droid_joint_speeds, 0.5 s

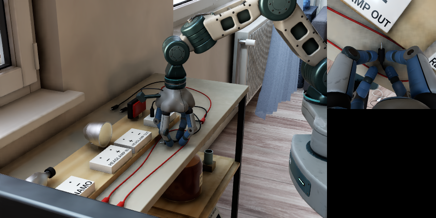R joints 92 -97 33 91 0 56 129, 483 -127 18, 0 0 -100, -55 -83 0, 29, tips 0 -24 158, 24 0 157, 0 24 158, -24 0 158. Torso joints 436. Base. Camera 517 1042 576, 0 -93 -37, -100 0 0

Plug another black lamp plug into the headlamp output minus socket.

[0.00, 0.00, 0.02, 0.01, 0.00, -0.03, 0.00, 0.88, 0.000, 0.011, -0.001, -0.011, 0.000, 0.001, 0.000, -0.010, 0.001, 0.011, 0.000, 0.001, 0.000, 0.000, 0.000, 0.000]
